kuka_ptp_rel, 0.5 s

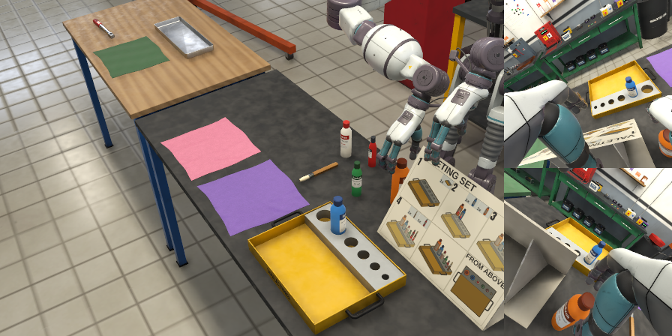R joints 96 13 -98 92 48 -82 95, 723 135 174, 0 0 -100, 98 -17 0, 72, tips 21 12 153, 30 106 155, 5 104 155. L joints 104 57 -90 100 69 -68 48, 757 288 333, -4 -1 -100, -100 1 4, 119, tips 22 14 152, 30 -130 154, 6 -130 154. Torso joints 555. Base. Camera 1909 892 1288, -49 -61 -63, -73 68 -9

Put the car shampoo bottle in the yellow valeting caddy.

R: PTP_REL {A1 -2.25, A2 -0.42, A3 -1.58, A4 -1.16, A5 -2.31, A6 1.77, A7 1.14}
R: GRIP(59.7)
R: SET_thumb({thumb_x 0.2, thumb_y 4.6, thumb_z 0.0})
R: SET_index({index_x -0.1, index_y -5.3, index_z 0.0})
R: SET_middle({middle_x 0.1, middle_y -9.2, middle_z 0.1})
L: PTP_REL {A1 0.01, A2 0.01, A3 -0.01, A4 0.06, A5 -0.02, A6 -0.02, A7 0.05}
